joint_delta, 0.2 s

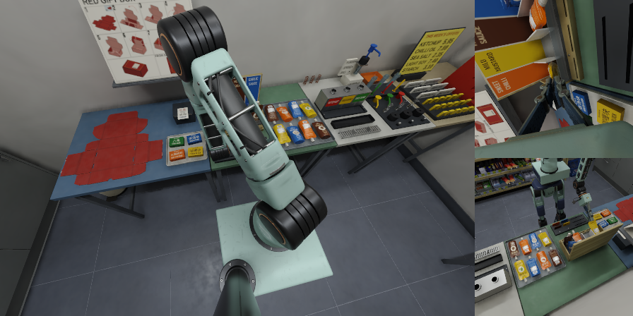R joints -27 50 -3 135 22 -62 -85, 545 122 117, 85 0 -52, -52 0 -85, 6. Torso joints 437. Base. Camera -15 122 757, 49 -10 -87, -20 -98 0

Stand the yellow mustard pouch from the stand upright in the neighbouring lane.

R520377484473504768436502
